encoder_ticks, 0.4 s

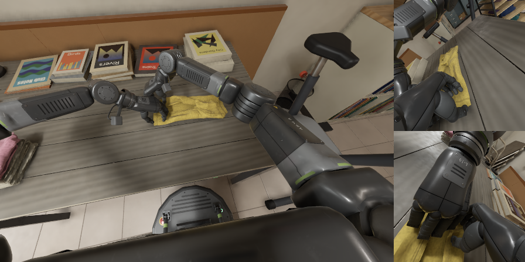R joints 81 2 -71 55 84 -66 -39, 590 89 758, -1 -5 -100, 11 99 -5, 34, tips 15 22 124, 21 72 125, 4 71 125, -13 72 121, -28 73 109. L joints 95 46 -103 100 109 -39 -39, 497 91 757, 1 -5 -100, -17 98 -5, 34, tips 15 -22 124, 21 -71 126, 4 -71 125, -12 -72 122, -27 -73 109. Torso joints 182. Base. Head -9 52. Camera 161 -24 1245, 46 -8 -88, -15 -99 2
2969,2068,1240,2669,3006,1302,1606,34,15,22,124,21,72,125,4,71,125,-13,72,121,-28,73,109,3128,2572,881,3189,3284,1599,1603,34,15,-22,124,21,-71,126,4,-71,125,-12,-72,122,-27,-73,109,182,0,0,2048,1950,2636

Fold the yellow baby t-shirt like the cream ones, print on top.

2966,2076,1239,2677,3006,1298,1607,24,15,28,124,21,66,125,4,65,125,-13,66,121,-28,66,109,3129,2565,879,3188,3278,1601,1613,24,15,-26,125,21,-61,126,4,-65,125,-12,-65,122,-27,-66,109,181,0,0,2048,1950,2636
